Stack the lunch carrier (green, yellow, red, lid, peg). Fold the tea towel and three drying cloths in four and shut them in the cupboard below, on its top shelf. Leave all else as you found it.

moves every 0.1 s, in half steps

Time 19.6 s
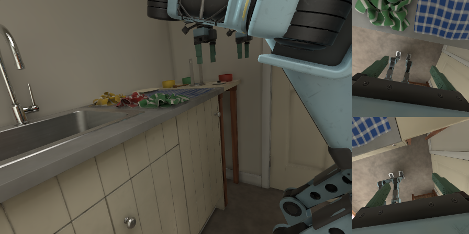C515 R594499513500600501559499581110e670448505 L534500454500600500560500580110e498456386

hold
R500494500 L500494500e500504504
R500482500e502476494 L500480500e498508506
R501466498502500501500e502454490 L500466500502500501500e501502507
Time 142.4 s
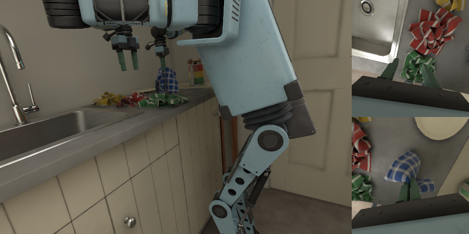C515 R482502530500600500512499599004e548438568 L452498450500600500552500585060e438457375

R488500512500468500500e493514501
R486498512500468500500
R487498514500468500500
R488498512499468502500
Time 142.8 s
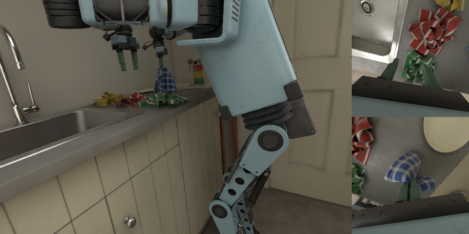C515 R479502533500600500484500599004e547440568 L452498450500600500552500585060e438457375

R488498512499466502500
R487498514500466500500
R488498512500468500500
R488498512500468500500
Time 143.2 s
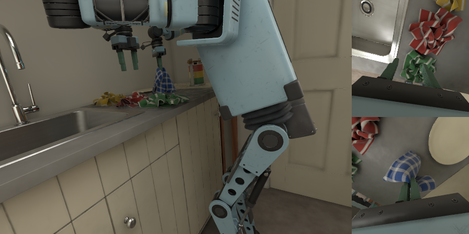C515 R476502536500600500460500592004e546441568 L452498450500600500552500585060e438457375

R487498514500468500500
R487500514500468500500e494510499
R488500512500466500500e494510499
R488498512500466500500e494510499
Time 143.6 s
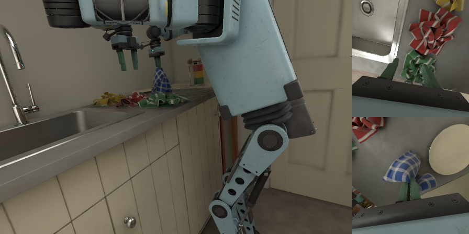C515 R473501539500600500438500579004e545443568 L452498450499600500552500585060e438456375

R488498512500468500500
R488498512500468500500
R491502511500470500500
R495504507502474501500
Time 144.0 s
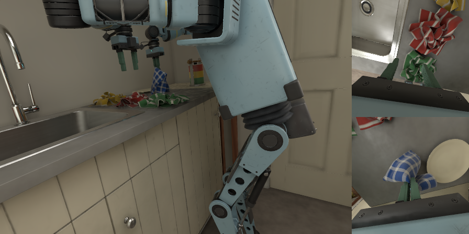C515 R471502541501600500422501562004e544444567 L452498450500600500552500585060e438457375

R504510500502482501500
R512516492499492502500
R511512494
R503504497500498500500
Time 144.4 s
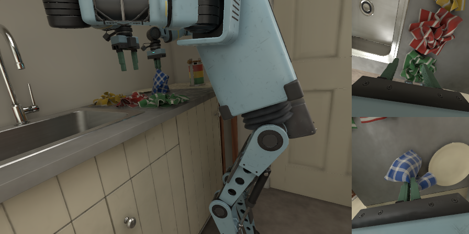C515 R473504541500600500418500557004e545445568 L452498450500600500552500585060e438457375

hold
hold
hold
R512512492
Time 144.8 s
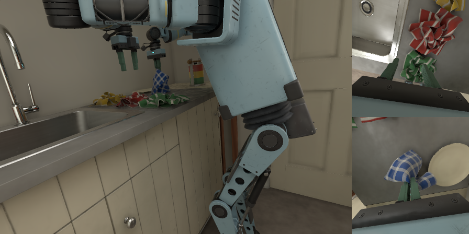C515 R473504540500600500418500557004e545445568 L452498450500600500552500585060e438457375

R522522483
R526526481
R525526482
R526526481e511516509
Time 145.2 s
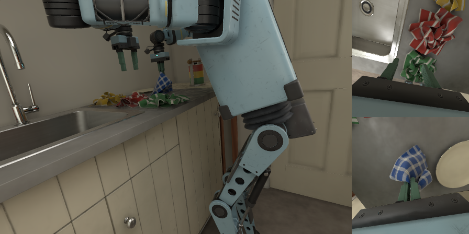C515 R478510536500600500418500557004e547446570 L452498450500600500552500585060e438457375

R526526479498500499500
R526524481
R528524479
R528524479e509496504
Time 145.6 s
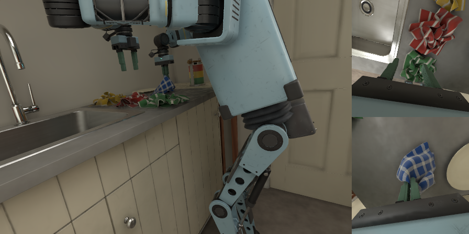C515 R484515532500600500418500557004e549449571 L452498450500600500552500585060e438456375

R528524479e506488501
R526522479e504492500
R526522479
R528526479
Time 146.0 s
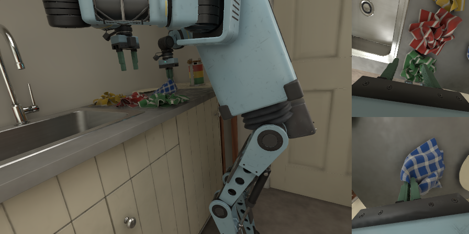C515 R490521527500600500418500557004e551447572 L452498450499600500552500585060e438456375

R528526479
R526522479
R526522479
R528522479
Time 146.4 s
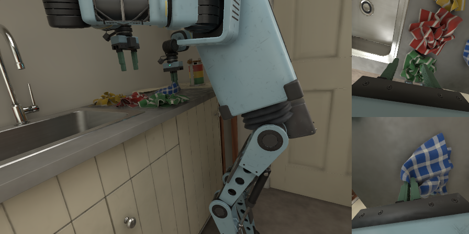C515 R495525523500600500418500557004e551449572 L452498450500600500552500585060e438457375

R528520479
R526518479
R526518479e499512502
R528518479e499514502
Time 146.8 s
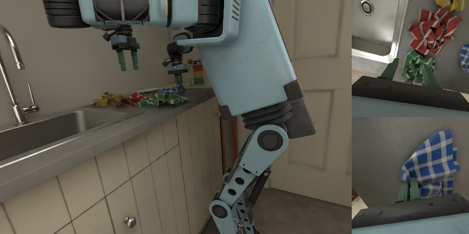C515 R502530518500600500418500557004e552451573 L452498450500600500552500585060e438457375

R528518481e499512502
R525516482e496508498
R522514483e496508498
R514510487
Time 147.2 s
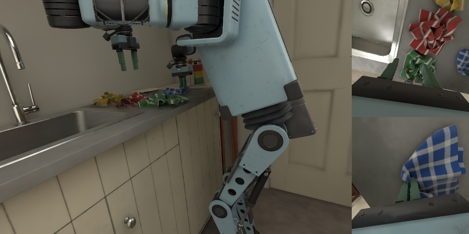C515 R507533514500600500418500557004e551453573 L452498450499600500552500585060e438457375

R509506493
hold
hold
hold
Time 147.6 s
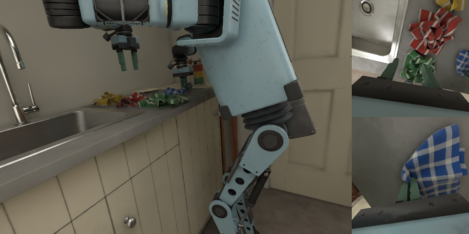C515 R508534514500600500418500557004e551453573 L452498450500600500552500585060e438457375

hold
L499500502500502500500
R497496501 L500500504502506501500
R496492505 L503498508503514503500
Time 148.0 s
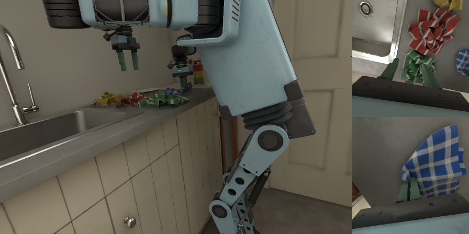C515 R508533514500600500418500557004e551453573 L452498451499600501555500583060e438457376

R495488507 L505496513505520504500
R494484508 L507496518507526505500
R493482510 L508498521508528506500
R492480509 L508498521508528506500
